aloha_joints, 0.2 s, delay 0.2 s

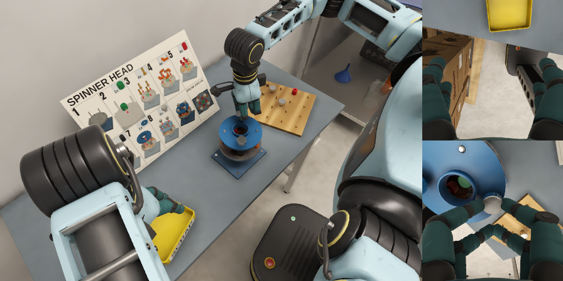R joints 99 24 -95 103 100 -91 119, 407 -41 160, -5 -7 -100, 76 -65 0, 17, tips 18 -16 129, 19 16 130, -19 5 126, -19 -3 125. L joints 15 111 7 113 -61 102 -65, 351 390 316, 0 0 -100, 0 -100 0, 112, tips 19 66 131, 19 -66 131, -19 -66 131, -19 66 131. Torso joints 668. Base. Camera 184 406 739, 36 -44 -82, -82 -57 -5
[0.263, 1.943, 0.126, 1.980, -1.071, 1.773, -1.136, 1.00, 0.019, 0.066, 0.131, 0.019, -0.066, 0.131, -0.019, -0.066, 0.131, -0.019, 0.066, 0.131, 1.721, 0.414, -1.655, 1.796, 1.739, -1.591, 2.082, 0.15, 0.018, -0.016, 0.129, 0.019, 0.016, 0.130, -0.019, 0.005, 0.126, -0.019, -0.003, 0.125, 0.668, 0.000, 0.000, 0.000]

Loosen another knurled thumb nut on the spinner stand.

[0.263, 1.943, 0.127, 1.980, -1.070, 1.773, -1.136, 1.00, 0.019, 0.066, 0.131, 0.019, -0.066, 0.131, -0.019, -0.066, 0.131, -0.019, 0.066, 0.131, 1.709, 0.419, -1.640, 1.797, 1.642, -1.592, 0.912, 0.01, 0.018, 0.023, 0.100, 0.019, -0.036, 0.075, -0.019, -0.035, 0.082, -0.019, 0.036, 0.082, 0.668, 0.000, 0.000, 0.000]
